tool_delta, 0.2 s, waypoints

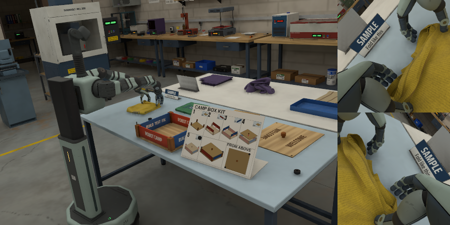R -170 790 2404, -18 98 -6, 31 11 94, 54, tips 13 6 105, 18 73 105, 3 73 105, -11 73 102. L -279 789 2484, -2 98 -17, -86 -10 -51, 54, tips 13 -6 104, 18 -73 105, 3 -73 105, -10 -73 102. Base. Camera 1613, -3 34 94, 99 10 0

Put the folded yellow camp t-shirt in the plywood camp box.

R500499501500500500501t500500500i500500500m500500500r500500500 L500500501500500500499t500500500i500500500m500500500r500500500 B500500500
